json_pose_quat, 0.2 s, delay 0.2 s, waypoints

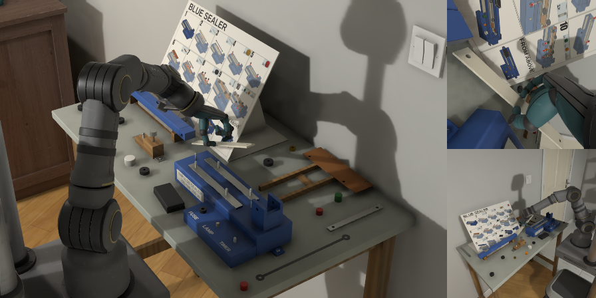R 484 195 67, 0 -44 -90, 100 -1 1, 11, tips 15 23 91, 16 54 92, 5 37 54. Base. Camera -328 -1074 1018, 46 71 -54, 84 -54 0
{"arm": {"position": [0.484, 0.195, 0.067], "rotation": [0.160, 0.693, 0.686, -0.156], "gripper": 0.011, "thumb": [0.015, 0.023, 0.091], "index": [0.016, 0.054, 0.092], "middle": [0.005, 0.037, 0.054]}, "base": [0.000, 0.000, 0.000]}

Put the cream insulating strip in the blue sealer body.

{"arm": {"position": [0.485, 0.194, 0.111], "gripper": 0.000, "thumb": [0.016, 0.034, 0.086], "index": [0.017, 0.043, 0.086], "middle": [0.005, 0.038, 0.054]}}
